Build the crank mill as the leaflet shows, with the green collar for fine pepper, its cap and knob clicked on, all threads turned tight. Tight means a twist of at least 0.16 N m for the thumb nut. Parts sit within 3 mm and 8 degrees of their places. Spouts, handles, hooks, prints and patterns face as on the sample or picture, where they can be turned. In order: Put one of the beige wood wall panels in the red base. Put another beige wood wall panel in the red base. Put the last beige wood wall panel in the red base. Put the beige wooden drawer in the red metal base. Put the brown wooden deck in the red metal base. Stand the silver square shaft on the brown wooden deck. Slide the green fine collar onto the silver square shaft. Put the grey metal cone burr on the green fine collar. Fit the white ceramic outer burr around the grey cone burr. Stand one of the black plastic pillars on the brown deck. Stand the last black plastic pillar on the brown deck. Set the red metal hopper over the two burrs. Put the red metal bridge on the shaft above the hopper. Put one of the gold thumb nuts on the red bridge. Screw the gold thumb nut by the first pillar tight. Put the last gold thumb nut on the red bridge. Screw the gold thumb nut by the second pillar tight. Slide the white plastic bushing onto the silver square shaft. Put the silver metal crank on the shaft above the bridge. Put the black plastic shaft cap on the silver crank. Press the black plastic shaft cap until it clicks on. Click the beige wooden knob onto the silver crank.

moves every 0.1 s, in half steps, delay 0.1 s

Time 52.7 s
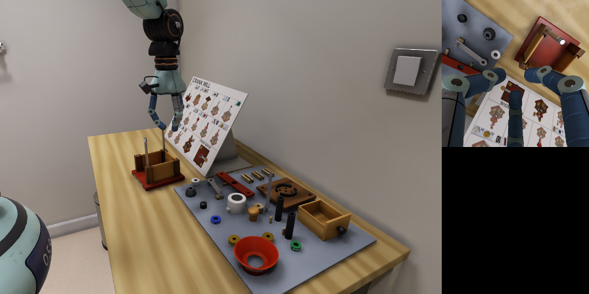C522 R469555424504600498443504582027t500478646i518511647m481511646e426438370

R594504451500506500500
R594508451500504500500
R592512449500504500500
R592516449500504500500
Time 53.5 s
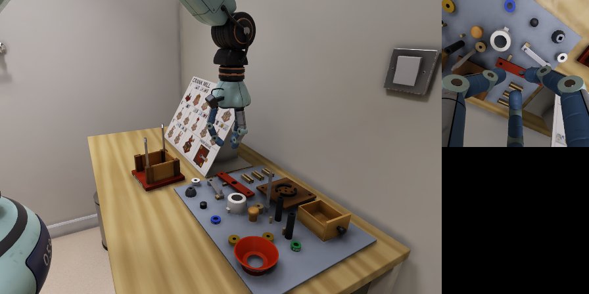C522 R509558402502600498448502585027t500478646i518511647m481511646e446447365

R590518450502504499500
R590520452
R592522451500504500500
R592524451500504500500
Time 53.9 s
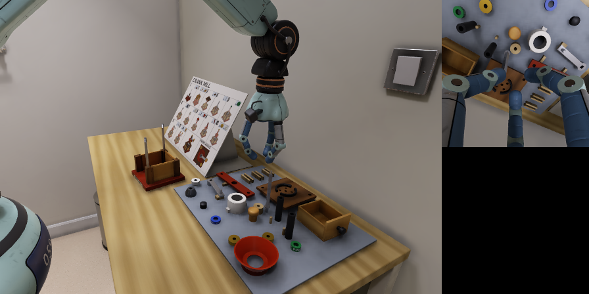C522 R529562391501600499450501587027t500478646i518511647m481511646e459457362

R590526452501504498500
R588530452501504498500
R587536453500504500500
R581544457500504500500
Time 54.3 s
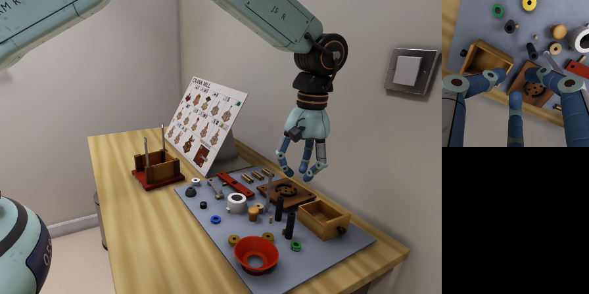C522 R549568380500600500453500588027t500478646i518511647m481511646e472471358

R574550461
R554552470501502498500
R534548482
R519538493
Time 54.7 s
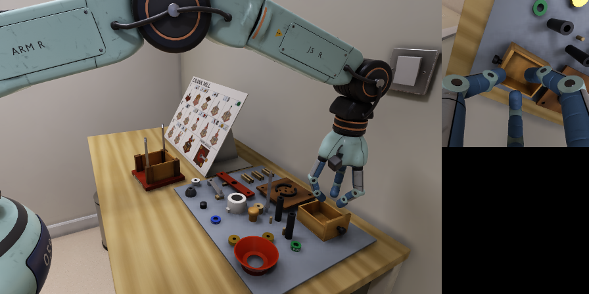C522 R564579372499600500455500589027t500478646i518511647m481511646e482493354

R510526497
R504514499
hold
hold
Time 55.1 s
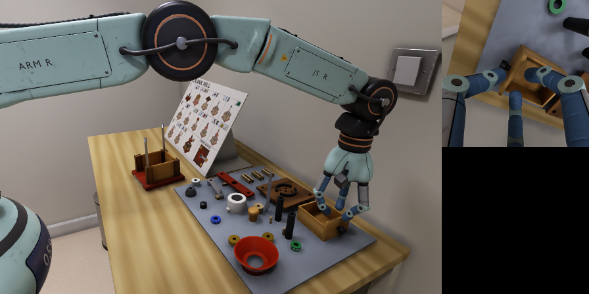C522 R567585370500600500455500589027t500478646i518511647m481511646e484500354

hold
hold
R500512500
R500524500500502500500
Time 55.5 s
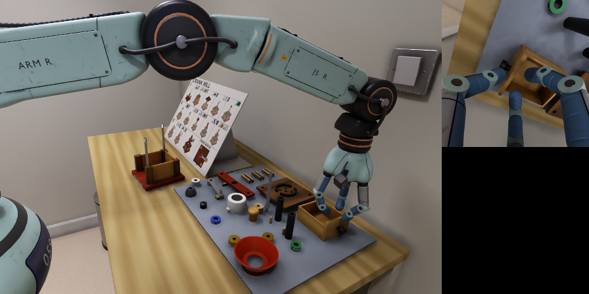C522 R567585370500600500455500589027t500478646i518511647m481511646e484500354

R500526500
R500520500
R500512500
hold
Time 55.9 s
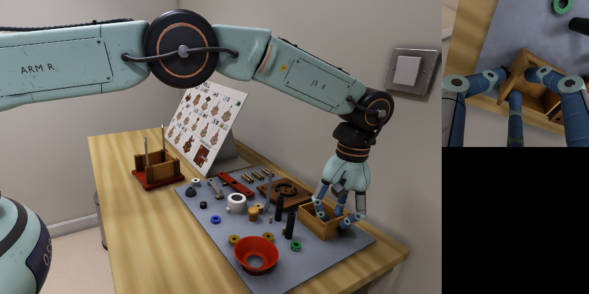C522 R567590370500600500456500590027t500478646i518511647m481511646e485502354

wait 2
Rt500504501i495497500m504498500
hold
Rt500504500i495497500m504498500
Rt500506500i495497500m504497500
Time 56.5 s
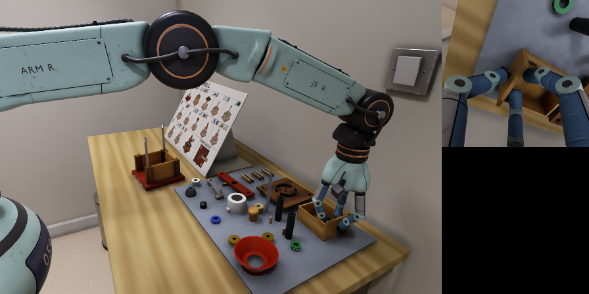C522 R567590370500600500456500590021t500481647i515509647m484510647e485503354

Rt500506500i495497500m504497500
Rt500505500i495497500m504497500
Rt500506500i495497500m505498500
Rt500500499i499499500m505497500
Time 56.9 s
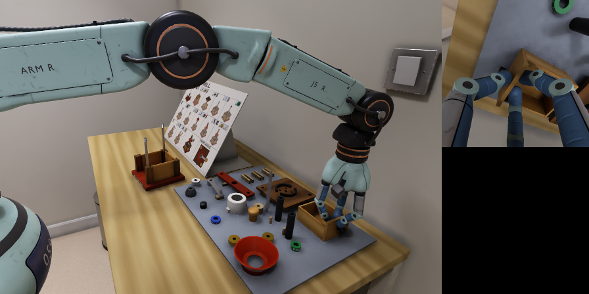C522 R567590370500600500456500590010t500487647i510506647m488507647e485503354

Rt500500499i500499499m505497500
Rm505496499
Rt500502499i498498499
Rt500511495i486492492m513492492
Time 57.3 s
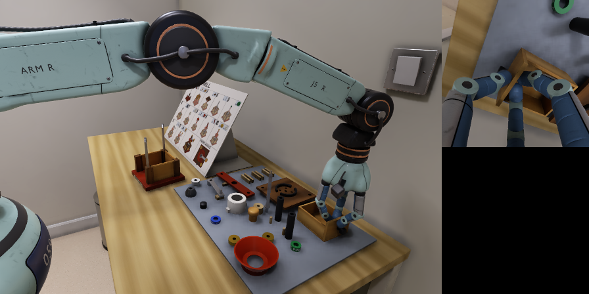C522 R567590370500600500456500590007t500486647i509506647m492505648e485503354

Rt500521488i475485481m523486481
Rt500527483i470482473m529482472
hold
Rm528483474
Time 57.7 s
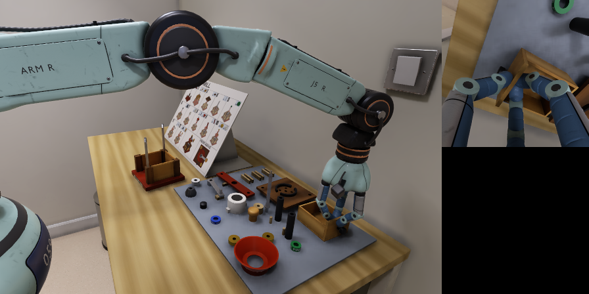C522 R567590370500600500456500590001t500488646i506504645m495504646e485503354

hold
hold
R500484500
R500466500
R500442500
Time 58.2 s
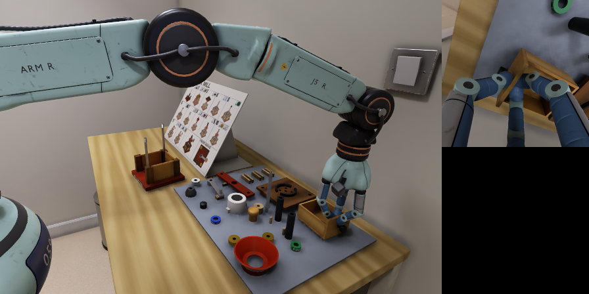C522 R567588370500600500456500590000t500489646i505504645m495504646e485502354

R498424501
R493408504501502502500
R484402509499508502500
R464410518498516501500
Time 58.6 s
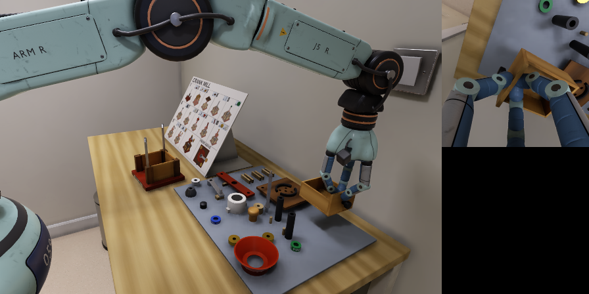C522 R566571371500600500457500590000t500489646i505504645m495504646e483493354

R442424529500524500500
R425438536500528500500
R418452540501530502500
R414464543501530502500
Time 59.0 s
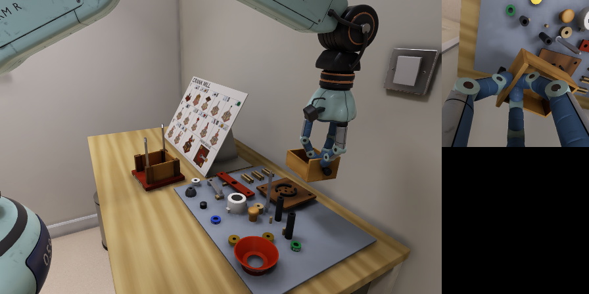C522 R553555377501600500474500597000t500489646i505504645m495504646e473472356

R410472544501530502500
R407478545499530502500
R407482545499530502500
R407486545501530502500
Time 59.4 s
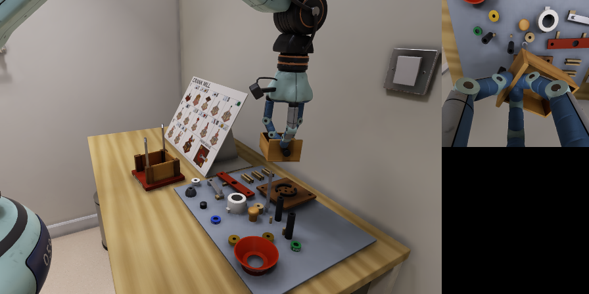C522 R533549387500600500497500600000t500489646i505504645m495504646e459455359

R407488545501530502500
R407490545501530502500
R409490544500530500500
R407490545500530500500
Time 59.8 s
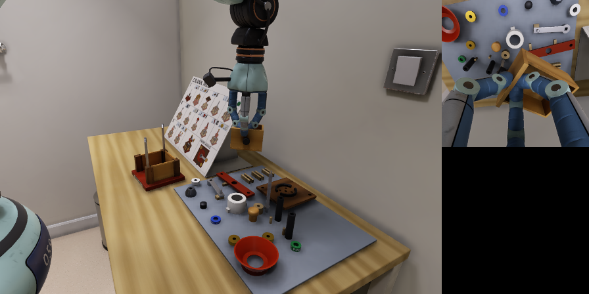C522 R513547397500600500520500598000t500489646i505504645m495504646e446445361

R407490545501530502500
R407490547501530502500
R407490547501530502500
R407492545501530502500
